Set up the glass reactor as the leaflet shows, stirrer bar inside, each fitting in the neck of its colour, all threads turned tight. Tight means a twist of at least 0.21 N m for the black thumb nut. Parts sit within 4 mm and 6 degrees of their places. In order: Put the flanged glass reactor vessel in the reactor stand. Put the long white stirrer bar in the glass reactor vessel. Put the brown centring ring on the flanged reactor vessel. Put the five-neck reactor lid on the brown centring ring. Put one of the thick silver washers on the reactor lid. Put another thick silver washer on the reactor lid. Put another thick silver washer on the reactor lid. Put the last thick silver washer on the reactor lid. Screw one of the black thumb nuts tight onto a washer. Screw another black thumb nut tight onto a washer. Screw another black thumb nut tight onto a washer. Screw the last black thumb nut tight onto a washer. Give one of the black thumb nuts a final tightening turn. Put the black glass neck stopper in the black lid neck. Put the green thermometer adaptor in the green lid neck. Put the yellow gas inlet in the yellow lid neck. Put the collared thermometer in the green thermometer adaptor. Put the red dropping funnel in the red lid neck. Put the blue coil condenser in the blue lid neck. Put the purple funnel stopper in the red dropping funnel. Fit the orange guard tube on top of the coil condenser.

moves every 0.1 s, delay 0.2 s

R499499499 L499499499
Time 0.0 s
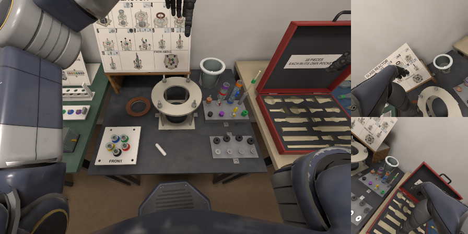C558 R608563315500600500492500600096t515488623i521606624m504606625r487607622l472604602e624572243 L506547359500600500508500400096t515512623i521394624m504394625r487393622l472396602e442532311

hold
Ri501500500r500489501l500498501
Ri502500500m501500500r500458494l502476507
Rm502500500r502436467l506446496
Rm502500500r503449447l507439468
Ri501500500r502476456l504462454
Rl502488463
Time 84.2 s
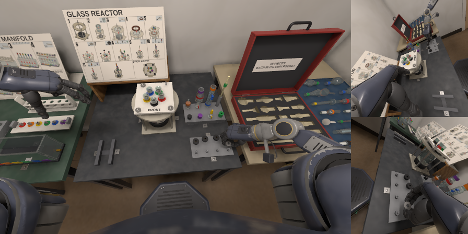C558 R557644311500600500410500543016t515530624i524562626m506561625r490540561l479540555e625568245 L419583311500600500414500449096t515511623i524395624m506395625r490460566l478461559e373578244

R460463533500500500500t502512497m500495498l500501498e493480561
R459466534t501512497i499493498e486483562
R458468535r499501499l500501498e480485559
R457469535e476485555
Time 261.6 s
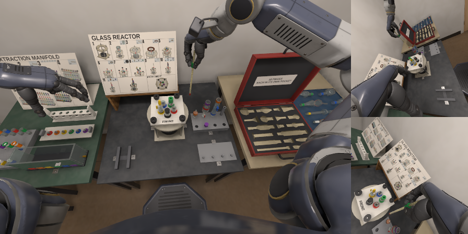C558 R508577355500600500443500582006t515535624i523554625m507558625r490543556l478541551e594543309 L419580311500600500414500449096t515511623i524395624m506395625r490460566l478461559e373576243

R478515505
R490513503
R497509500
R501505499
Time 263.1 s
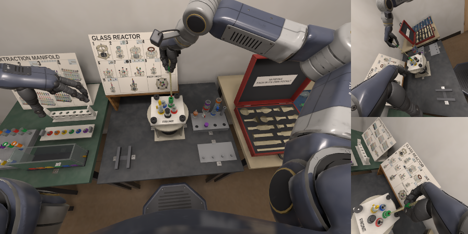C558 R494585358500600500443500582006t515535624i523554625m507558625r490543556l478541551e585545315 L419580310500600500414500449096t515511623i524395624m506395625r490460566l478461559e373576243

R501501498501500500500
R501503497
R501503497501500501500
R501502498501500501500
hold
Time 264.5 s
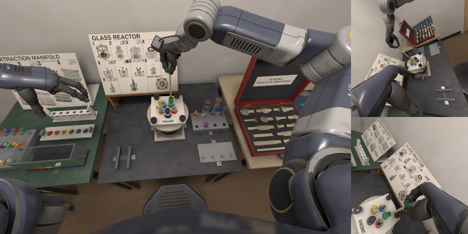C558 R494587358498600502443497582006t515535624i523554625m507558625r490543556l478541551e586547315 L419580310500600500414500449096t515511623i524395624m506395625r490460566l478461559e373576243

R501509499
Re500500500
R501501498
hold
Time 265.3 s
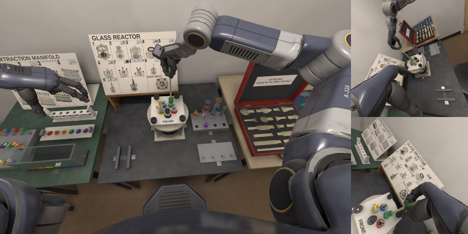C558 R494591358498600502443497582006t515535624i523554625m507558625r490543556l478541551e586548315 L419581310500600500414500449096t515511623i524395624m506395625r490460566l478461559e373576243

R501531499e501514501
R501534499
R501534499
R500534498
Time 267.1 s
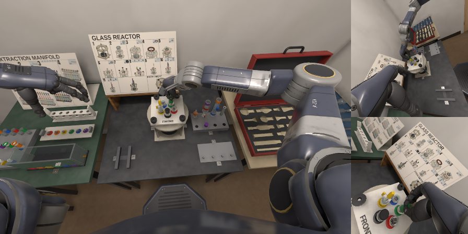C558 R493625358498600502443497582004t517536624i523551624m505559625r490543556l478542550e586566315 L419580311500600500414500449096t515511623i524395624m506395625r490460566l478461559e373576244

R501492499t500496500i500505501m500504500
R501484499t499492500i501512501m500507500r500498504l500498503e500489501
R501477499t498494500i501511501m501505500l500499503e500485501
R501473499r500498507l500499504e502486500
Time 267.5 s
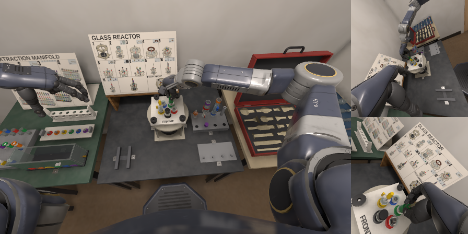C558 R493622358498600502443497582015t517531624i523558625m505564625r490543556l478542551e586564315 L419580310500600500414500449096t515511623i524395624m506395625r490460566l478461559e373576243

R501472499r500500504l500499502e501485500 Le500501501
R503473499t499496500i500505500m500504500r500500503l501498504e502485499
R511479501t499492500i500508500m500508500r500500502
R522488503i500508500m500507500r500500502l501499503
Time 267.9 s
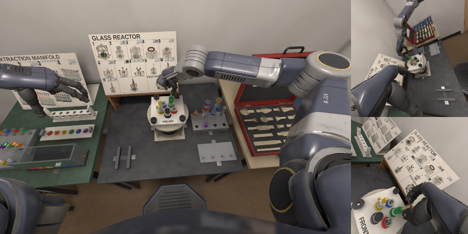C558 R494612358498600502443497582025t516527624i524566625m506567625r490541562l478540555e586559315 L419581310500600500414501449096t515511623i524395624m506395625r490460566l478461559e373576243

R539500506r500500502
R552510509499500500500r500500502l500500502e535508476
R556518510e534511472
R556525509r500499501e529514472
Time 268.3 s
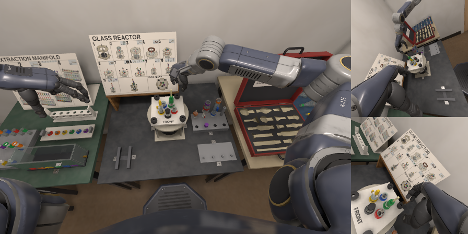C558 R506609360498600502443497582040t515519624i524574625m506574625r490541565l479539558e594558310 L419581310500600500414501449096t515511623i524395624m506395625r490460566l478461559e374577243

R553530509499500499500
R549534509
R540535507
R532534505e507519486
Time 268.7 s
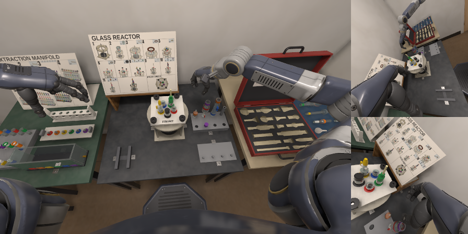C558 R530621365499600501443499582041t515519624i524575625m506575625r490540566l478539559e608563298 L419580311500600500414500449096t515511623i524395624m506395625r490460566l478461559e373576244

R522531503e503514492
R513526501
R506517500
R502510499499500499500
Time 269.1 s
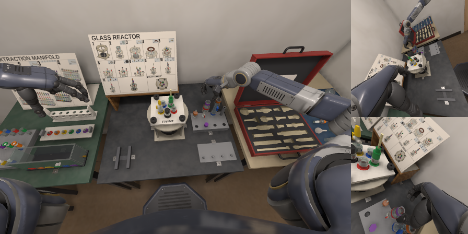C558 R542635367499600500443499582041t515519624i524575625m506575625r490540566l478539559e612572290 L419580311500600500414500449096t515511623i524395624m506395625r490460566l478461559e373576244

R500505499
R500502499
hold
hold
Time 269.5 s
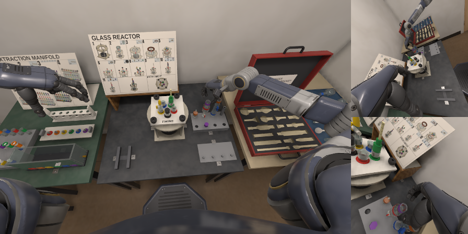C558 R544640367500600499443501582041t515519624i524575625m506575625r490540566l478539559e611575290 L419580311500600500414500449096t515511623i524395624m506395625r490460566l478461559e373576244

hold
hold
hold
R499499499
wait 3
R501508500501500500500
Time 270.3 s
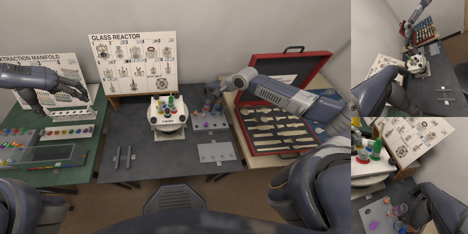C558 R543640367500600499443501582041t515519624i524575625m506575625r490540566l478539559e611575290 L419580311500600500414500449096t515511623i524395624m506395625r490460566l478461559e373576244

R501517500t500502500i500498500m500498500
R501518499t501504500
R500515499t500502500i500498500m500497500
R500508499t500504500i500496500m500495500
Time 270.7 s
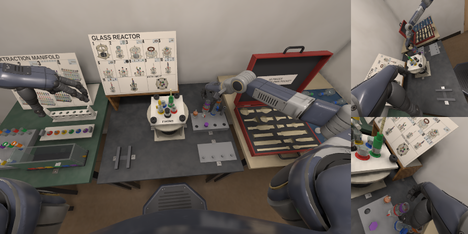C558 R543644368500600500443500582039t515520624i524574625m506574625r490540566l478539559e611577290 L419580311500600500414500449096t515511623i524395624m506395625r490460566l478461559e373576244

R500502499
Ri500496500m500495500
Rt500503500i500496500m500495500
Ri500496500m500495500
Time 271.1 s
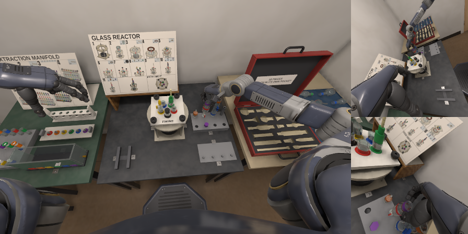C558 R544648368500600500443500582030t515524624i524570625m506569625r490540566l478539559e610580290 L419580311500600500414500449096t515511623i524395624m506395625r490460566l478461559e373576244

Rt500503500i500496500m500495500
Rt500503500i500496500m500495500
Rt500499500i500496500m500495500
Ri500496500m500500499
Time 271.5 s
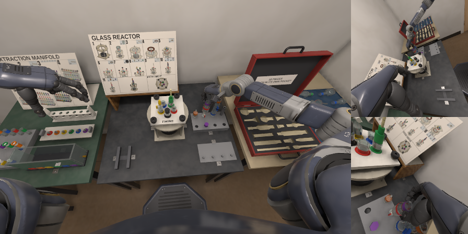C558 R544648368500600500443500582023t515526624i524564625m506563626r490540566l478539559e610580290 L419580311500600500414500449096t515511623i524395624m506395625r490460566l478461559e373576244

Ri500496500m500501499
Ri500496500
Ri500499500
Rt500506499i499499499m500498499r500500499
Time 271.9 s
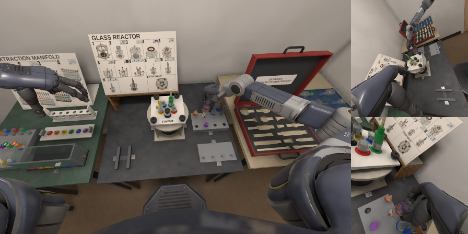C558 R544648368500600500443500582023t515524624i524560625m506563625r490540566l478539559e610580290 L419580311500600500414500449096t515511623i524395624m506395625r490460566l478461559e373576244

Rt501510498i499498499m500496499r500500497l501500497
Rt501509499
R500498499i499496499m500496499r500500497
R500491499t501508498i499494498m500495498r500500497l501501497e501494501
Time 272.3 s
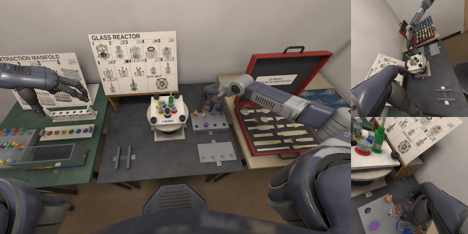C558 R544648368500600500443500582020t515527624i524561625m506562625r490540564l479539557e610580290 L419580311500600500414500449096t515511623i524395624m506395625r490460566l478461559e373576244

R500482499t501510497e503488501
R499473498500498500500r500500497e504485501
R497465497500494500500t501513497i499493498m499494498r500500497l500500498e503482503
R488455494500485500500t501514497i499492498m499493498l500500498e501482505
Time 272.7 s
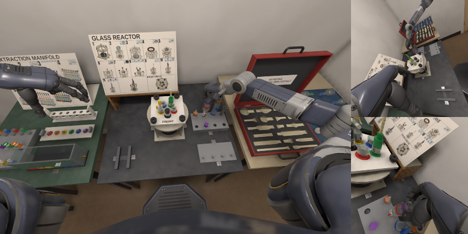C558 R543643367500600500442500582019t515527624i524560625m507562625r490540561l479540555e611577290 L419581311500600500414500449096t515511623i524395624m506395625r490460566l478461559e373576244

R478447490500477500500t501516496m499492497r500501498l500500498e497481510
R470445487500471500500t501517496i498491497m500492497l500501498e491481517
R465447485500467500500r499501498e485485522
R461449484500465500500r499501499e478488527
